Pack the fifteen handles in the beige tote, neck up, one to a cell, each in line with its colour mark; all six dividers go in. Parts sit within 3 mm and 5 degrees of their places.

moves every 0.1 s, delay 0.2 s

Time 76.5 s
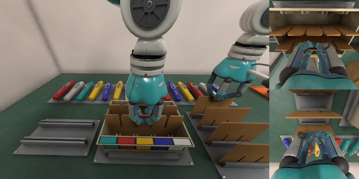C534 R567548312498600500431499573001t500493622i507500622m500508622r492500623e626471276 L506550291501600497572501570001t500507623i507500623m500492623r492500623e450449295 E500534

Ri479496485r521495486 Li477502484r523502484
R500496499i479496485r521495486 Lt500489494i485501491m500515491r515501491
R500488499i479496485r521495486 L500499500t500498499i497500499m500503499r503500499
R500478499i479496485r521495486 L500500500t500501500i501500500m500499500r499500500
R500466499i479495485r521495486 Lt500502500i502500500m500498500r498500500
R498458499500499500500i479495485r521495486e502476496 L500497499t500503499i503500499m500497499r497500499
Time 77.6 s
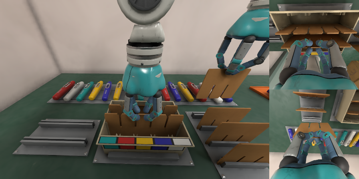C534 R562522311498600500425498566001t500493622i507500622m500508622r492500623e626459276 L503544293501600497574501567024t500519623i518500622m500481623r481500623e447446295 E500534

R456492491501476499500i479495485r521495486 L442496529501525501500t500508500i509500500m500491500r491500500
R457497490501475500500i479495485r521495486 L442497530501526501500
R457498491500475500500i479495485r521495485e467500521 L441498530501526501500
R456499491500475500500i479495485r521495485 L441500530501526501500
R457499490501475500500i479495485r521495485 L441502530501526501500
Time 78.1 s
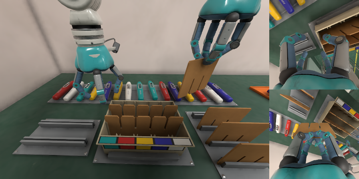C534 R537516306498600500403498522001t500493622i507500622m500508622r492500623e607456289 L471540310500600499597500524064t500539623i538500623m500462623r462500623e414443294 E500534

R458498491501475500500i479495485r521495486 L442505529501526501500
R457498491500476500500i479495485r521495486 L443508529500526501500e467513489
R457499490500476500500i479495485r521495486 L443512529500526501500e472516490
R457499490501475500500i479495485r521495486 L443514529500527500500e476518491
R456499490501475500500i479495485r521495486 L443515528499527500500
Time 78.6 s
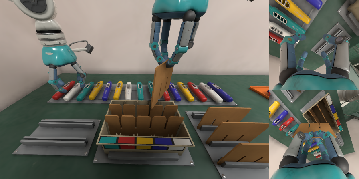C534 R513516301498600500403498475001t500493622i507500622m500508622r492500622e586457297 L439544327500600500597500476064t500539623i538500623m500462623r462500623e394450288 E500534

R457499490500476500500i479495485r521495486 L445515528499526500500
R463502491500478500500i479495485m500481487r521495486 L446514527500525500500
R472505493500481500500i479495485r521495486 L452512524500523500500
R483508496501486500500i479495485r521495486 L464509517500518500500
R493508498501491500500i479495485r521495486 L478506511500511500500
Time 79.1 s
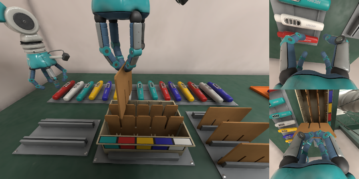C534 R494517297498600500421499439001t500493622i507500622m500508622r492500622e568459299 L412552341501600499578499438064t500539623i538500623m500462623r462500623e386459285 E500534

Ri479495485r521495486 L490501505500505501500
R500500499i479495485r521495486
Ri479495485r521495486
Ri479495485r521495486
Ri479495485r521495486
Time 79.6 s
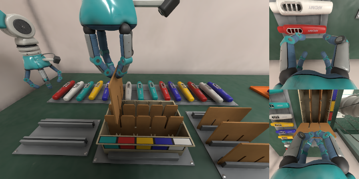C534 R490519297498600501428499431001t500493622i507500622m500508622r492500622e563461299 L404554345500600499569499427064t500539623i538500623m500462623r462500623e385465285 E500534

Ri479495485r521495486
Ri479495485r521495486 L501498499
Ri479495485m500481488r521495486
Ri479495485r521495486
Ri479495485r521495486 L501499500
Ri479495485r521495486
Ri479495485r521495486 Lt500498500i498500500m500502500r502500500
R501502499499500501500i479495485r521495486 L505503499501500499500t500495500i496500500m500505500r505500500
R503507498i479495485r521495486 L512509499
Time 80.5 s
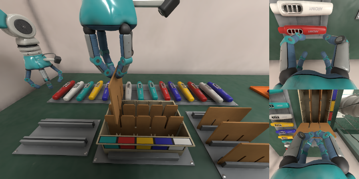C534 R490519297498600501428499431001t500493622i507500622m500508622r492500622e563461299 L404554345500600499569499427064t500539623i538500623m500462623r462500623e386465285 E500534

R503510498499500501500i479495485r521495486e504503501 L516517500501500500500t500495500i496500500m500505500r505500500
R501510499i479495485r521495486 L516523500t500495500i496500500m500505500r505500500
R500515500i479495485r521494486 L510524499t500495500i496500500m500505500r505500500e512513507
R500523499i479495485r521494486 L504519500t500495500i496500500m500505500r505500500e510510505
R500534499i479495485r521494486 L501511500t500495500i496500500m500505500r505500500e504508501
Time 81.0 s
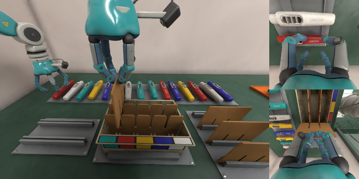C534 R491523296497600499428497431001t500493622i507500622m500508622r492500622e564462300 L410561345500600500569500428052t500532623i533500623m500467623r467500623e389469287 E500534

R500543499i479495485r521494486 L500504498t500495500i496500500m500505500r505500500
R500540499i479495485r521494486 Lt500495500i501500500m500500499r505500500
R501530499i479495485r521494486 Lt500501500r505500500
R500516499i479494485r521494486 Lt500495498i492500498m500510497r507500497
R500505500i479494485r521494486 Lt500488495i481500493m500519493r516500493
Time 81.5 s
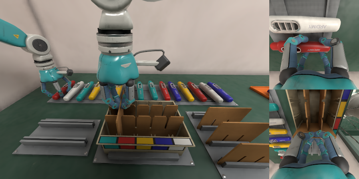C534 R491544296497600499428497431001t500493622i507500622m500508622r492500622e563475299 L411568345501600500569500428041t500526623i531500623m500471623r474500623e391473289 E500534

Ri479494485r521494486 Lt500482492i473500489m500526489r523500488
Ri479494485r521494486
Rt500515490i481496487m500484490r518496488 Li477500490m500523490r521500490
Rt500506497i492498496m500493497r508498496
R500501499t500499500i501500500m500501500r499500500
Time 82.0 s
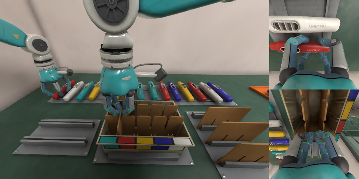C534 R491547296496600499428497431001t500493622i507500622m500508623r492500622e563476299 L411568346501600500569500428035t500524622i527500622m500475622r477500622e391473289 E500534

Rt500498500i502500500m500502500r498500500
Rt500498500i503500500m500503500r497500500
R501491499t500497500i504500500m500504500r495500500
R503480499500502500500t500489499i512500500m500512500r487500500
R519476501500511500500t500485499i516500500m500514500r484500500
R540481501500522500500t500490500i511500501m500510501r489500501
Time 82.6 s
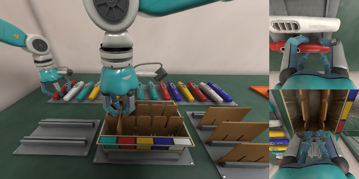C534 R491546296496600499428497431008t500489623i510500622m500511623r489500623e563476299 L411568346501600500569500428035t500524622i527500622m500475622r477500622e391473289 E500534

R552490501500529500500i505500501m500505501r495500501
R555496502499532500500m500501500
R554499502499533500500r501500500 Li477500490m501522490
R553499502499533499500
R552499501499533499500e548494483 Lm501522490
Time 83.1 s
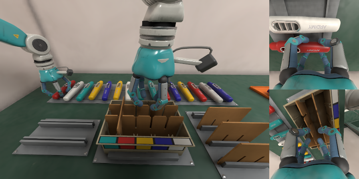C534 R515538297496600500404496472032t500477623i523500623m500523623r476500623e590471297 L411568346501600500569500428035t500524622i527500622m500475622r477500622e391473289 E500534

R552500501500533500500 Lm501522490
R553500501500533500500 Lm501522491
R553499501499533500500 Lm502522491
R553499502499532500500 Lm502522491
R552500501499530500500 Lm502522490
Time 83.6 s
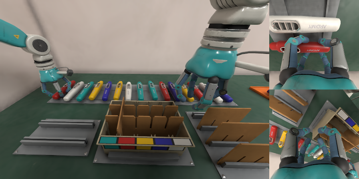C534 R540539299497600500404497528032t500477623i523500623m500523623r477500623e611469288 L411568346501600500569500428035t500524622i527500622m500475622r477500622e391473289 E500534

R544500500500525499500 Lm502522490
R532499500500518499500 Lm502522490
R517498501500510500500 Lm502522490
R506499500 Lm502522490
Lm502522490
